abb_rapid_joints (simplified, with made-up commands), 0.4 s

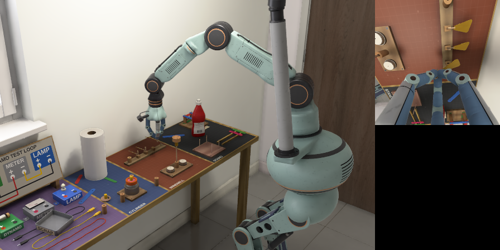R joints -23 45 82 -8 45 65, 512 229 98, 1 -2 -100, 81 -59 2, 0, tips 0 -7 147, 6 4 146, -7 5 146. Torso joints 219. Camera -777 1593 1021, 57 -70 -42, -77 -63 0
MoveAbsJ [-23.4,44.6,81.8,-7.8,44.6,64.6], v10, fine, tool0;
g_MoveTo 0.0;
Set_thumb [0.0,-7.3,147.0];
Set_index [6.2,3.6,145.8];
Set_middle [-7.0,5.0,146.3];
Set_torso [218.8];

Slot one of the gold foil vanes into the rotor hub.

MoveAbsJ [-26.7,38.0,90.3,-10.7,43.0,43.9], v150, fine, tool0;
Set_thumb [0.0,-1.3,144.0];
Set_index [2.3,1.7,144.9];
Set_middle [0.0,-1.9,142.3];
